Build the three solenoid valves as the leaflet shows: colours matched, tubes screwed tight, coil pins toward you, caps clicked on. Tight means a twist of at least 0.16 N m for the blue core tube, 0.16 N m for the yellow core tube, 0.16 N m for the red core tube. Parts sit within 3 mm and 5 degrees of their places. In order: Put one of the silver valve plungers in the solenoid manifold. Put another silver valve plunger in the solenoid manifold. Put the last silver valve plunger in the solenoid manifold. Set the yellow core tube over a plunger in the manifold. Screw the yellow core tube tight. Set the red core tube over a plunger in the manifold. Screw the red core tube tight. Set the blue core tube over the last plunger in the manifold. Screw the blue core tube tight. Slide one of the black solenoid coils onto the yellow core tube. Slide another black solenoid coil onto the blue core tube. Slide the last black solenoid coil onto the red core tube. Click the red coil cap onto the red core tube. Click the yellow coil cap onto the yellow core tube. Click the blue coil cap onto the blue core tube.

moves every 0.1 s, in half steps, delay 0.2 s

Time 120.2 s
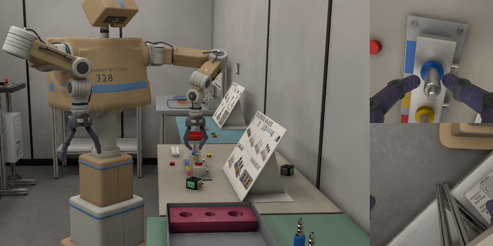C511 R406608639500600500571500570126t500426646i500574647e364512621 L509628750500600500588500547025t500521646i500479646e534533789

L497498500500376500500
L499498502500378500500
L499498502500378500500e500502500
L499498502500376500500
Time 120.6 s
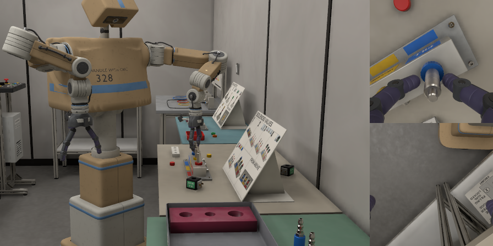C511 R406608639500600500571500570126t500426646i500574647e364512621 L509628750500600500520500598025t500521646i500479646e534534789

L497496500500378500500
L499498502500386500500
L497498503500426500500
hold
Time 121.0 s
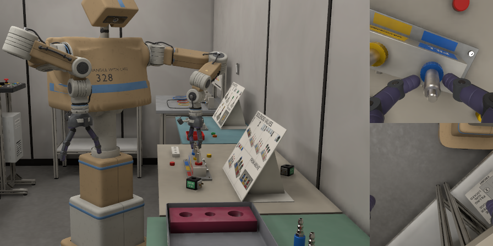C511 R406608639500600500571500570126t500426646i500574647e364512621 L509628750500600500439500579025t500521646i500479646e534536790

hold
hold
Lt500495500i500504500
L500498503498500499500
Lt500495500
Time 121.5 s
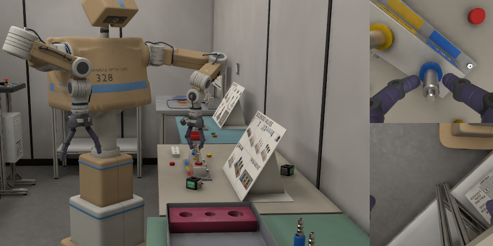C511 R406608639500600500571500570126t500426646i500574647e364512621 L509628750500600500429500571024t500520646i500480646e534536790

Lt500495500i500504500
Lt500495500i500504500
Lt500500499
Lt500493497i500509497
L499498502500508500500t500480490i500527486
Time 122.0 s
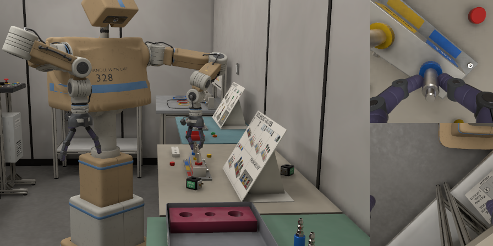C511 R406608639500600500571500570126t500426646i500574647e364512621 L509628750500600500429500571014t500515647i500484647e534536791

L499498502500548500500t500470483i500540474e501490493
L499496502500594500500t500468480i500542470
L497496500500620500500i500542471
L497496500500624500500t500469481
